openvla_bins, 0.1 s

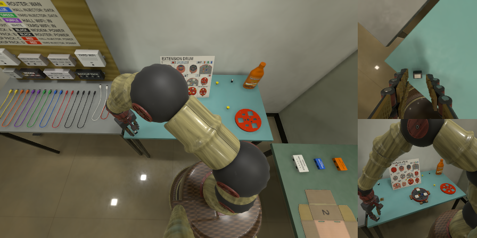R -268 65 873, 0 45 89, 70 -63 32, 34. Base. Camera 859, 0 -45 -89

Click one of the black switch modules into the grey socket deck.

128 129 130 128 128 128 65 128 128 128
